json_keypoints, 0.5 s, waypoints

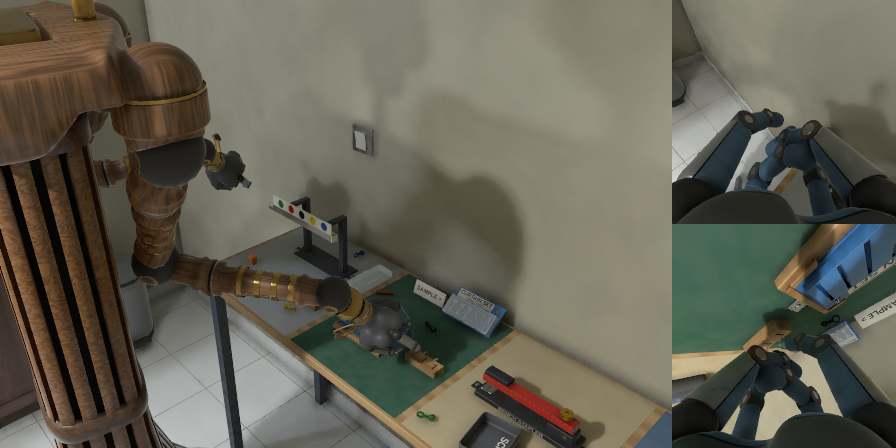R 597 -268 53, 69 -12 -71, 72 15 68, 0, tips 0 19 149, 15 0 179, 0 -23 110, -15 0 179. L 520 607 175, 57 48 -67, 69 16 70, 0, tips 0 -20 147, 15 0 179, 0 24 108, -15 0 179. Base. Camera -164 -1242 1059, 43 76 -48, 86 -50 -2
{"right": {"points": [513.4, -253.2, 138.4, 589.6, -269.5, 46.6, 604.0, -266.6, 60.2], "thumb": [0.0, 19.5, 148.9], "index": [15.1, 0.3, 178.9], "middle": [0.0, -22.9, 110.4], "ring": [-15.4, 0.5, 179.1]}, "left": {"points": [451.7, 550.1, 255.7, 527.1, 608.8, 182.3, 513.3, 605.5, 168.2], "thumb": [0.0, -20.0, 146.6], "index": [14.6, 0.3, 178.8], "middle": [0.0, 24.1, 107.8], "ring": [-14.8, -0.1, 179.1]}, "base": [0.0, 0.0, 0.000]}

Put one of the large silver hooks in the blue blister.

{"right": {"points": [520.2, -254.9, 127.7, 596.3, -271.3, 35.7, 611.0, -268.3, 49.6], "thumb": [0.0, 26.6, 139.0], "index": [15.0, 0.3, 178.9], "middle": [0.0, -25.9, 113.3]}, "left": {"points": [451.5, 550.1, 255.6, 527.1, 608.8, 182.5, 512.8, 605.4, 168.0], "thumb": [0.0, -25.8, 139.1], "index": [14.5, 0.4, 178.8], "middle": [0.0, 25.5, 112.1], "ring": [-14.7, -0.1, 178.6]}}
